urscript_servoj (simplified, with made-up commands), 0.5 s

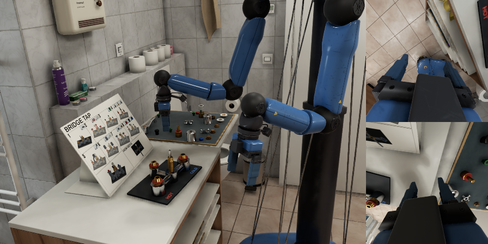R joints 20 11 100 1 -111 6, 474 -359 1004, 1 1 -100, -43 -90 -1, 56. L joints 0 1 117 0 -106 0, 464 215 1027, 20 0 -98, 0 -100 0, 94. Torso joints 831. Base. Camera 1003 980 1564, -39 -85 -36, -90 44 -7
right: servoj([0.3536, 0.2000, 1.7414, 0.0097, -1.9369, 0.0966])
right: rq_move(104)
left: servoj([0.0001, 0.0099, 2.0390, 0.0021, -1.8485, 0.0036])
left: rq_move(0)
set_torso([0.831])
set_base([0.000, 0.000, 0.0000])

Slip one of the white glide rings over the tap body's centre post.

right: servoj([0.6478, 0.0656, 1.9090, 0.0017, -1.9006, -0.0103])
set_base([0.000, 0.000, 0.0001])
